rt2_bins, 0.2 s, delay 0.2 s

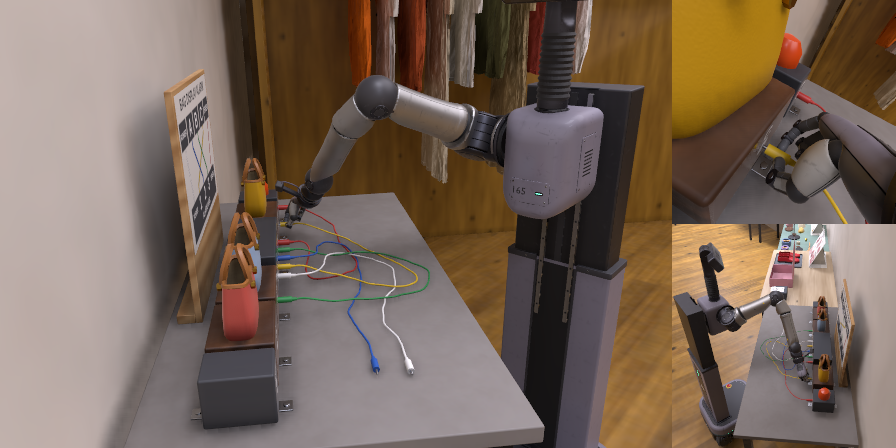R 298 -591 33, 34 -30 -89, -66 -76 0, 2, tips 14 28 90, 17 47 92, 6 38 53, -8 36 47. Base. Camera 1209 510 562, -66 -66 -35, -70 72 -4

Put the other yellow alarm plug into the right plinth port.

0 128 128 128 128 128 128 254 127 126 129 128 129 129 128 128 128 128 128 128 128 128 128
